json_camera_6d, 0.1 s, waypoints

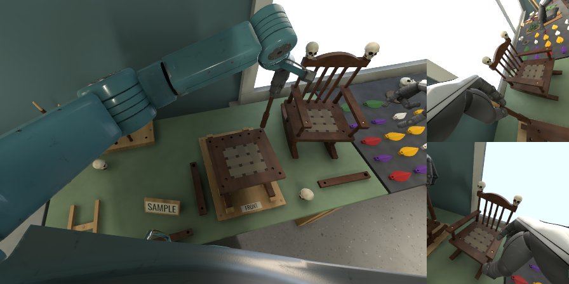R 497 -79 544, -42 53 74, -7 -83 55, 39, tips 15 9 124, 15 84 125, 6 44 75. L 168 -143 545, 1 55 83, -52 71 -47, 5, tips 16 -36 124, 24 -55 125, 7 -58 125. Base. Camera 1459, 0 -55 -84
{"right": {"position": [0.497, -0.079, 0.544], "rotation": [-0.903, -0.185, -0.387, -0.068, -0.830, 0.554], "gripper": 0.039, "thumb": [0.015, 0.009, 0.124], "index": [0.015, 0.084, 0.125], "middle": [0.006, 0.044, 0.075]}, "left": {"position": [0.168, -0.143, 0.545], "rotation": [0.852, 0.433, -0.295, -0.524, 0.714, -0.465], "gripper": 0.005, "thumb": [0.016, -0.036, 0.124], "index": [0.024, -0.055, 0.125], "middle": [0.007, -0.058, 0.125]}, "base": [0.000, 0.000, 0.000]}

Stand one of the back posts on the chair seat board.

{"right": {"position": [0.497, -0.078, 0.544], "rotation": [-0.905, -0.178, -0.387, -0.073, -0.831, 0.552], "gripper": 0.039, "thumb": [0.015, 0.009, 0.124], "index": [0.015, 0.083, 0.125], "middle": [0.006, 0.044, 0.075]}, "left": {"position": [0.168, -0.139, 0.552], "rotation": [0.855, 0.432, -0.286, -0.518, 0.715, -0.469], "gripper": 0.002, "thumb": [0.016, -0.039, 0.125], "index": [0.023, -0.054, 0.125], "middle": [0.007, -0.056, 0.125]}, "base": [0.000, 0.000, 0.000]}
